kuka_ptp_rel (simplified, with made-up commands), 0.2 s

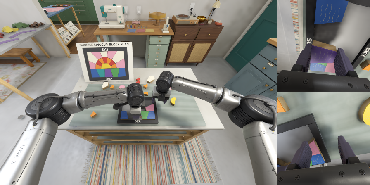R joints 88 31 -94 91 88 -85 -113, 565 -129 821, 0 0 -100, -12 -99 -1, 60. L joints 85 20 -90 101 85 -90 -9, 484 15 819, 0 0 -100, 100 0 0, 52. Torso joints 254. Base. Head 0 52. Camera 235 0 1316, 62 0 -78, 0 -100 0

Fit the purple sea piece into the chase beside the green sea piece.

L: PTP_REL {A1 -0.13, A2 0.01, A3 -0.08, A4 -0.02, A5 -0.14, A6 0.10, A7 -0.01}
L: GRIP(45.6)
